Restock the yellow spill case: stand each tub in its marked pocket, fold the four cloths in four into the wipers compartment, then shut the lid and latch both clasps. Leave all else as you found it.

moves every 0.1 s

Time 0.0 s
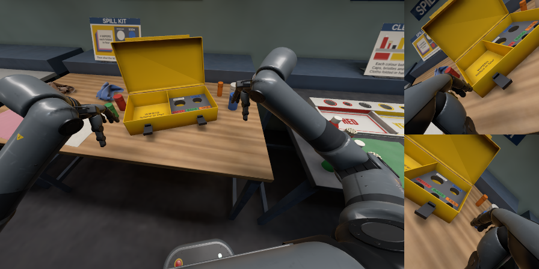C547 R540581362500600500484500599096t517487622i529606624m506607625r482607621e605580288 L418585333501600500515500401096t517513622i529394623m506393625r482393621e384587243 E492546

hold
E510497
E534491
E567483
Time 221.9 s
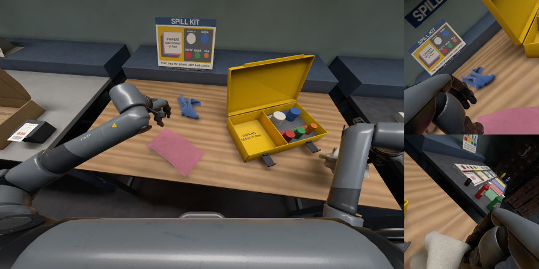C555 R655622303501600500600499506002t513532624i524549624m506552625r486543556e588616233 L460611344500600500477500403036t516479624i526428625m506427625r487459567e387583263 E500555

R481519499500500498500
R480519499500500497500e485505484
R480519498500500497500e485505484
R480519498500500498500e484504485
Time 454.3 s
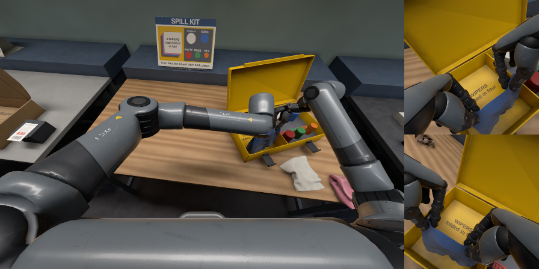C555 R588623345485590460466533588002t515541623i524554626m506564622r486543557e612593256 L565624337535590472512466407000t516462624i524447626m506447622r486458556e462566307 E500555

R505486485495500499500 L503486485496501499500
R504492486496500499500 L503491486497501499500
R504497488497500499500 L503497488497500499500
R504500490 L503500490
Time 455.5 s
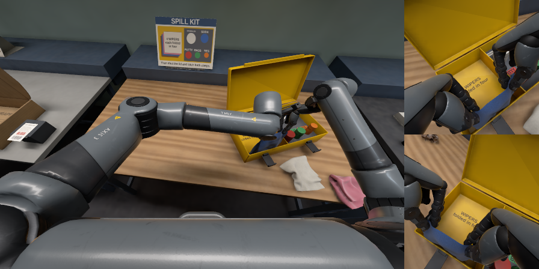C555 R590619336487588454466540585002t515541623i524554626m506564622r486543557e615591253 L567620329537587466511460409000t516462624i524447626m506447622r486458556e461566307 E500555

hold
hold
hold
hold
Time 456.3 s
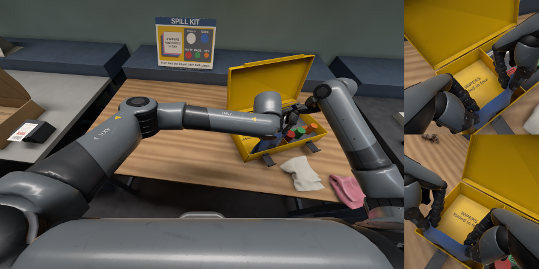C555 R590619336487588454466540585002t515541623i524554626m506564622r486543557e615591253 L567620329537587466511460409000t516462624i524447626m506447622r486458556e461566307 E500555

hold
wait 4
R500504500 L499503501
R500509500 L498507501500501500500
R499511501500501500500 L498511502
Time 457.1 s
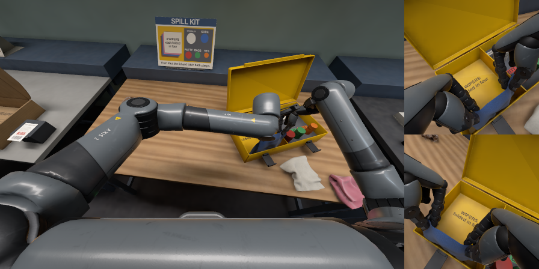C555 R590621337487588454466540585002t515541623i524554626m506564622r486543557e614591252 L567622329537587466511460409000t516462624i524447626m506447622r486458556e461567307 E500555

R498511503 L497512504500501500500
R497511507 L496511507
R497509510 L495509511e499498501
R496508513 L495508514e499498501
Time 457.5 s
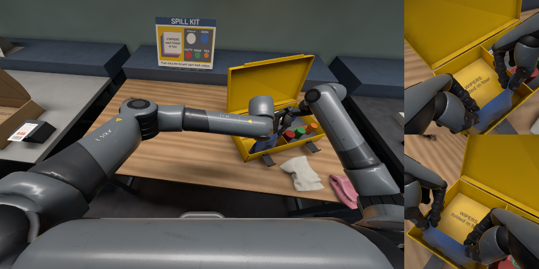C555 R589626340486587453467540585002t515541623i524554626m506564622r486543557e613592254 L566627332536587466510460409000t516462624i524447626m506447622r486458556e461568307 E500555

R496508514 L495508515
R496508515 L495509515
R496508514 L495509515501500501500
R496509513501501500500 L495509514
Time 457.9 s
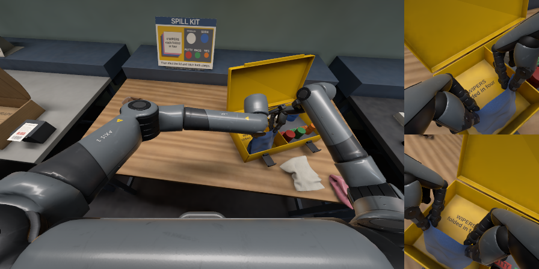C555 R587629345486587453467540585002t515541623i524554626m506564622r486543557e611593260 L564630338536587466510460409000t516462624i524447626m506447622r486458556e461569306 E500555

R497509513503501500500 L495510513502500501500
R497511512504500501500 L496511513503500501500
R497511512504500501500 L496512512504500501500
R497512511504500501500 L496512512504500501500
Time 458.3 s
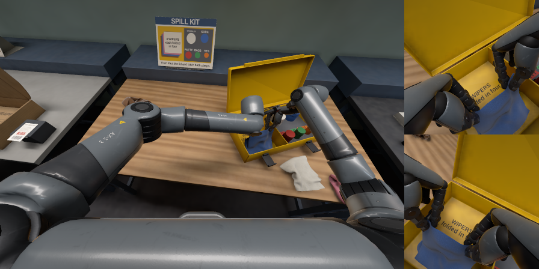C555 R585634352485589458467535587002t515541623i524554626m506564622r486543557e608594262 L562635344534589470511464407000t516462624i524447626m506447622r486458556e462570306 E500555

R498512511504500501500 L496512512504500501500
R497511511504500501500 L496512511504500501500
R497511512504500501500 L496512512505500501500
R498511512504500501500 L496512512505500501500
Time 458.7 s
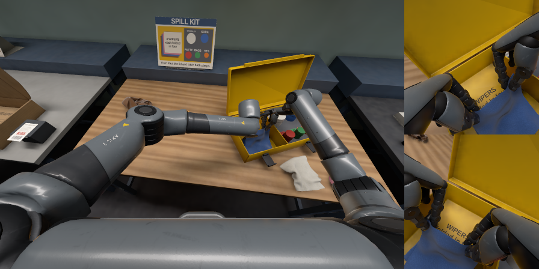C555 R584639356483591462466531589002t515541623i524554626m506564622r486543557e606596264 L561640349533591474511469405000t516462624i524447626m506447622r486458556e463572305 E500555

R498512511505500501500 L496513512505500501500
R498513510505500501500 L497513512505500501500
R498512510505500501500 L497513511505500502500
R497511509506500502500 L496512510506500502500
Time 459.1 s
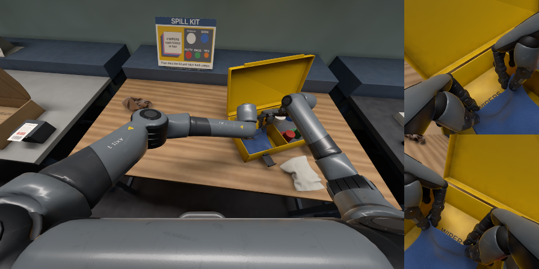C555 R583645362481593469465523591002t515541623i524554626m506564622r486543557e603597266 L560646355531593482511477403000t516462624i524447626m506447622r486458556e465574303 E500555

R497511509506500502500 L496511509506499501500
R498510508505500501500 L497510508505500501500e504501498
R499508507505500501500 L498509508505500501500
R499508507505500501500 L497508508505500501500
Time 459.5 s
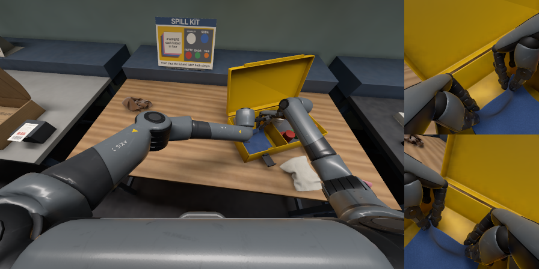C555 R582650365479595476465515592002t515541623i524554626m506564622r486543557e601599266 L559650358529595489512485402000t516462624i524447626m506447622r486458556e467575302 E500555

R499509507504500501500 L497509507505500502500
R498509507504500501500 L498509508505500502500
R498509507505500501500 L497509508504500501500
R499509506505500501500 L497509507505500501500
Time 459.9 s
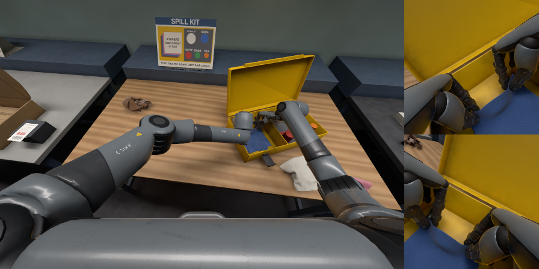C555 R581654369478596483465509593002t515541623i524554626m506564622r486543557e599601266 L558654362527596494512491401000t516462624i524447626m506447622r486458556e469577301 E500555

R499508506504500502500 L497509507505499501500
R499507506504500501500 L498508507504499501500
R499506505503500501500 L498506505503500501500
L498503503
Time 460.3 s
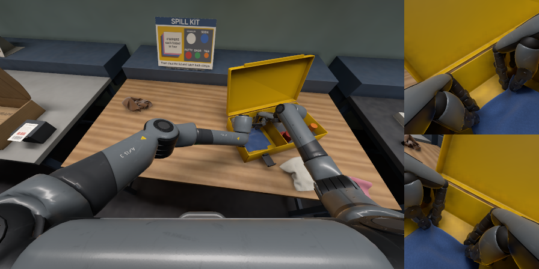C555 R580657371476596487464504593002t515541623i524554626m506564622r486543557e597602267 L557657364526597499512496401000t516462624i524447626m506447622r486458556e472579299 E500555

R500500501501500500500
hold
hold
R501497497499500500500 L500497498
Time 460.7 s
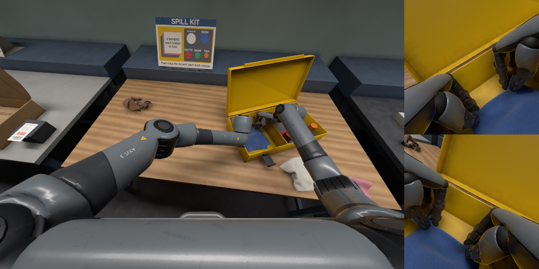C555 R580657371476596488464503593002t515541623i524554626m506564622r486543557e597602267 L557657364526597500512496401000t516462624i524447626m506447622r486458556e472579299 E500555

R502493495 L501493495499500500500
R503488491498500499500 L502488491498500499500
R503484488496500499500 L503484488497500499500
R504480485495500499500 L503480485496499499500e490489509
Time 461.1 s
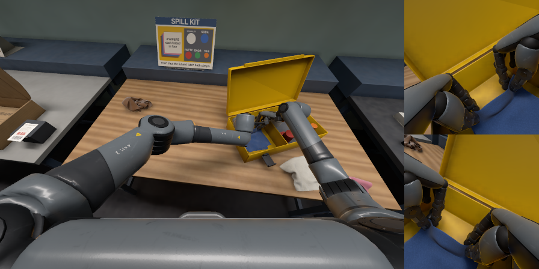C555 R582651367477596484465507593002t515541623i524554626m506564622r486543557e600601264 L558652360527596497512493401000t516462624i524447626m506447622r486458556e469577301 E500555

R505476482495499498500 L504477482495499499500e490487509
R506474481495499498500 L505474481495500499500
R506471481495499499500 L505473481495500499500
R505471482496500499500 L504471482496500499500
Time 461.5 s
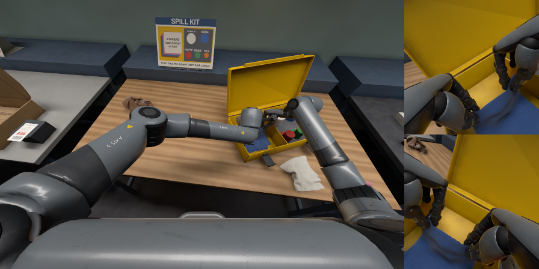C555 R584640359479595478464514592002t515541623i524554626m506564622r486543557e605599259 L560641351529595490513486402000t516462624i524447626m506447622r486458556e465572304 E500555

R505470484497500499500 L504470484
R505469485 L504470486e496486506
R504467487 L503469487e497484506
R504467488 L503468488e498485505
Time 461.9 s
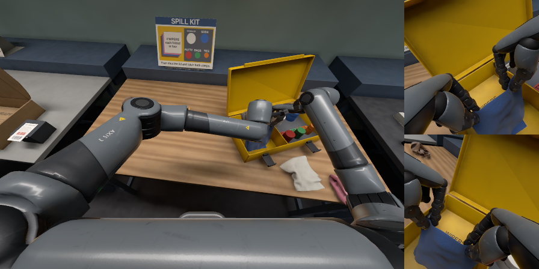C555 R586627353480595476464515592002t515541623i524554626m506564622r486543557e610596255 L562627345529595489513485402000t516462624i524447626m506447622r486458556e462567307 E500555

R504467488500500501500 L503468488
R504467488 L503468488
R504467487500499500500 L504468488501500501500
R504468487501499500500 L504469487
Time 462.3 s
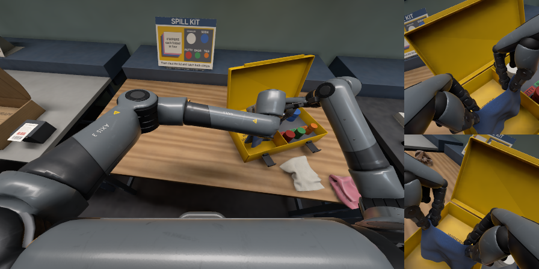C555 R587613348480595477464514592002t515541623i524554626m506564622r486543557e613593253 L564613340529595490514486402000t516462624i524447626m506447622r486458556e462562308 E500555

R505469486 L504470486e501487502
R506474480501500501500 L505475481501500501500e504488501
R508480474502500501500 L507481475503500501500e507490500
R509488470502500501500 L509489470503501501500e509496498
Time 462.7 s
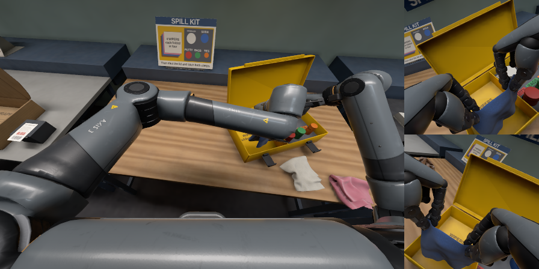C555 R590603339478596481464511593002t515541623i524554626m506564622r486543557e616591246 L567604331528596493514489402000t516462624i524447626m506447622r486458556e465557308 E500555

R510494467502500501500 L509495467503501501500e513499497
R510498466503500501500 L509499467503500501500e515500496
R510501467502499501500 L509502468503500501500e514499496
R508507473501499501500 L507507474502500501500
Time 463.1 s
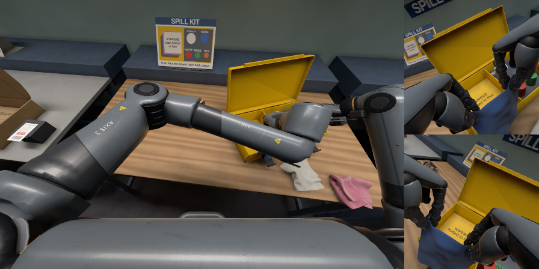C555 R594602327477596485464506593002t515541623i524554626m506564622r486543557e615594232 L570603319527596497513493401000t516462624i524447626m506447622r486458556e470556307 E500555

R506513481 L505512481
R503516490499500500500 L502516491499500500500
R501517497498500499500 L500517499498500499500
R500516500497500499500 L499517501498500499500
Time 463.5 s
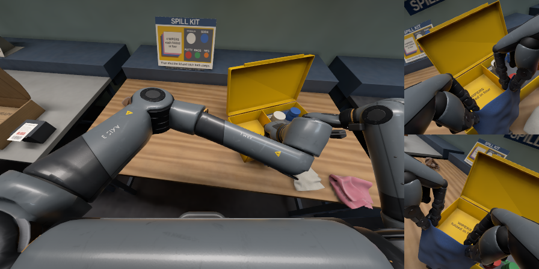C555 R595609322477596484464507593002t515541623i524554626m506564622r486543557e613596226 L572610314527596496514492401000t516462624i524447626m506447622r486458556e472559306 E500555

R499515501497500499500 L499516501498500499500
R500513501 L499513501
R500510500 L499510501499500500500
L499506501499500500500
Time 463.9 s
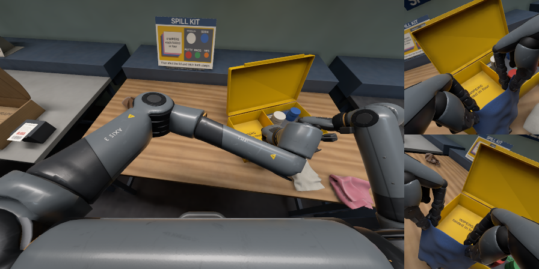C555 R595614322478596482464509593002t515541623i524554626m506564622r486543557e612597225 L572615314528596495514491401000t516462624i524447626m506447622r486458556e472562305 E500555

R500501500
hold
hold
hold
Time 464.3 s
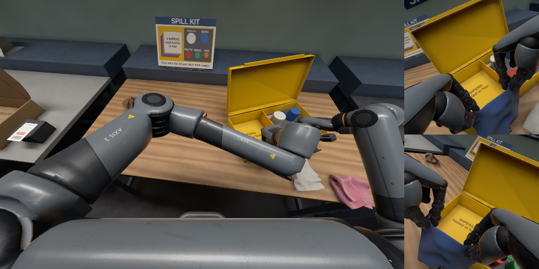C555 R595614322478596482464509593002t515541623i524554626m506564622r486543557e612597225 L572615314528596494514490401000t516462624i524447626m506447622r486458556e472562305 E500555

hold
hold
hold
hold
hold
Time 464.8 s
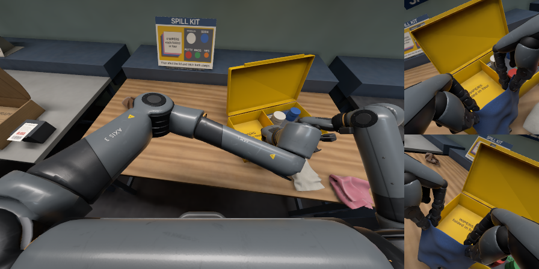C555 R595614322478596482464509593002t515541623i524554626m506564622r486543557e612597225 L572615314528596494514490401000t516462624i524447626m506447622r486458556e472562305 E500555

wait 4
R500500500499500500500
R499500503498500499500 L499501503499500500500
R498501507497500499500 L497502507497500499500
R497503511496500499500 L496503512495500498500
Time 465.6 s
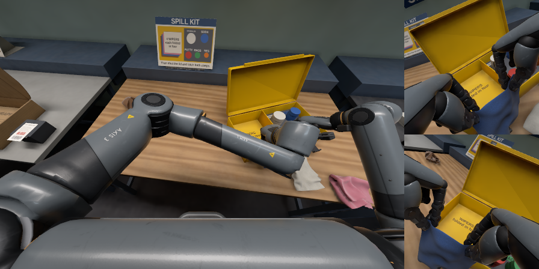C555 R595615323478595479464512593002t515541623i524554626m506564622r486543557e613596228 L571616316528596493514488402000t516462624i524447626m506447622r486458556e471563306 E500555

R496504514495500498500 L495504514494500498500
R496503515494500498500 L495504515494500499500
R496503514495500498500 L495504515495501499500e491498503
R496505514495500498500 L495505516495501498500
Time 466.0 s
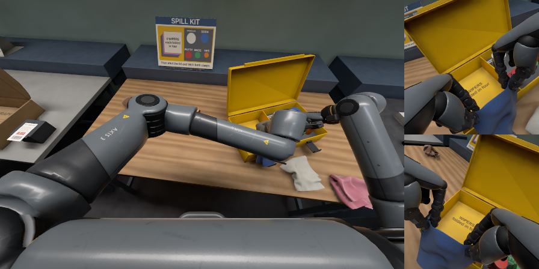C555 R593616328481594472464520591002t515541623i524554626m506564622r486543557e615594236 L570617320530594485513481403000t516462624i524447626m506447622r486458556e467563306 E500555

R496506515495500498500 L494506516494500498500
R496507515495500499500 L494508515494500498500
R496509515496500499500 L495509515495500498500
R496510513497500499500 L495510514497500499500
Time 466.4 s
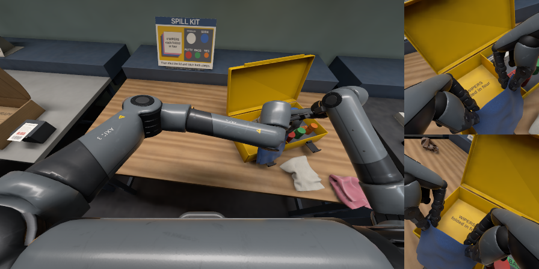C555 R591620335483592464465528589002t515541623i524554626m506564622r486543557e615593245 L568621327533592477512472405000t516462624i524447626m506447622r486458556e464565307 E500555

R497510511498500499500 L495511513498500500500
R497510510498500499500 L496511511498500499500
R497511511 L496511510498500499500
R497511511499500499500 L496511510498500499500
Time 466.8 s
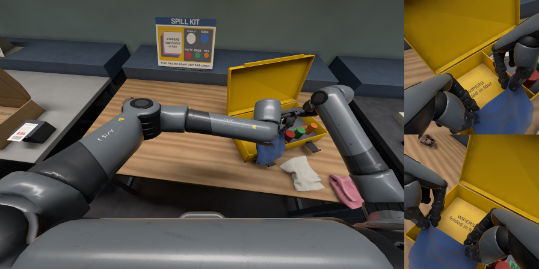C555 R590625340484591461465532588002t515541623i524554626m506564622r486543557e614593251 L567625332534591474512469406000t516462624i524447626m506447622r486458556e463567307 E500555

R497511509 L496512510
R498512508 L497513509499500500500
R498512508 L497513508
R499512507 L497513507
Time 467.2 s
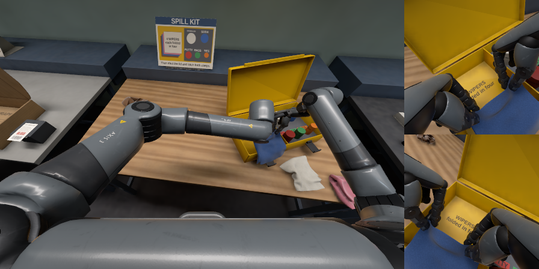C555 R589630344484590460465533588002t515541623i524554626m506564622r486543557e612594254 L565631336534590473512467406000t516462624i524447626m506447622r486458556e463570306 E500555

R498512506 L497512507501500500500
R498512505501500500500 L497512506
R499511505 L497512505501500500500
R499511505501500501500 L498512506e501501499
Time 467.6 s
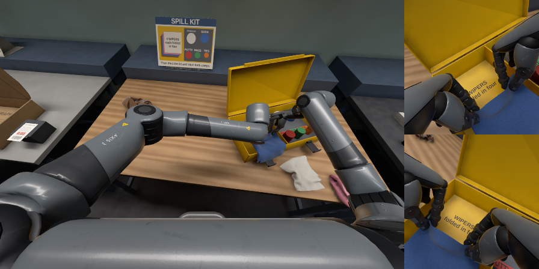C555 R588635346484591461465532588002t515541623i524554626m506564622r486543557e610595256 L565636338534590473512468406000t516462624i524447626m506447622r486458556e463572305 E500555

R499511505 L498512506502500501500
R499510504501500500500 L498510505
R499508503 L498508504
R499504502501500500500 L498505502
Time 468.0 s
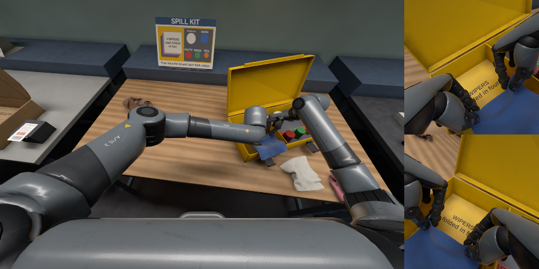C555 R587639348484591462465531588002t515541623i524554626m506564622r486543557e609596257 L564640340533591475512470405000t516462624i524447626m506447622r486458556e464572304 E500555

hold
L499500500
hold
hold
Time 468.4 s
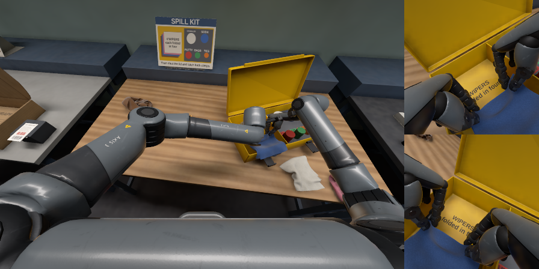C555 R587640348484591462465530589002t515541623i524554626m506564622r486543557e609596257 L564641341533591475512470405000t516462624i524447626m506447622r486458556e464573304 E500555

hold
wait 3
R500502502 L499503502
R499505504501500500500 L498505504501500500500
R499507506502500500500 L498507506502500500500
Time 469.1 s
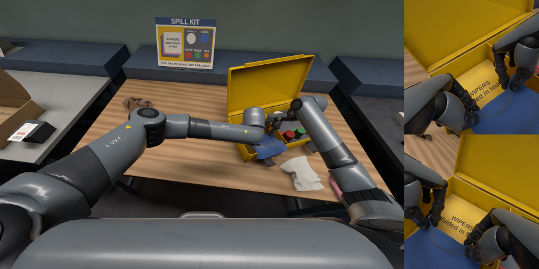C555 R587641349484591463465530589002t515541623i524554626m506564622r486543557e608597257 L564642342533591476512470405000t516462624i524447626m506447622r486458556e464573304 E500555

R498508506502500501500 L497508507502500501500
R498508507502501501500 L497508507
R498507507 L498508506502500500500
R499507506502500500500 L497508507502500500500
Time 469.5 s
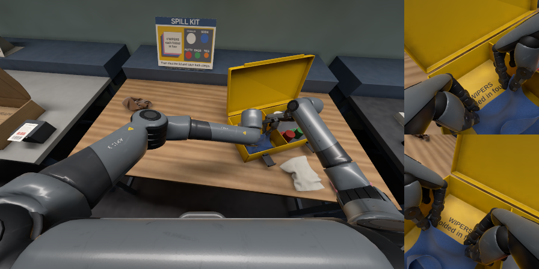C555 R586645353482592465465527590002t515541623i524554626m506564622r486543557e607598259 L563646345532592478512473404000t516462624i524447626m506447622r486458556e465574303 E500555

R498508506 L497508507502500500500
R498508506502500501500 L497508507502500501500
R498507507503500501500 L498508506502500501500
R498507507503500501500 L498507507503500501500
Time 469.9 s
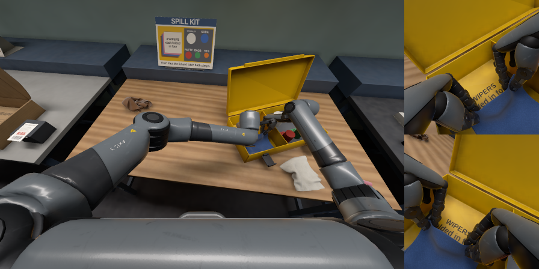C555 R585648356482593468465524591002t515541623i524554626m506564622r486543557e605599260 L562649348531593481512476404000t516462624i524447626m506447622r486458556e466576302 E500555

R499507507503500501500 L497507507
R498506508503500501500 L497507508503500500500
R498506508503500500500 L497507508503500501500
R498507507503500500500 L497507508503500501500
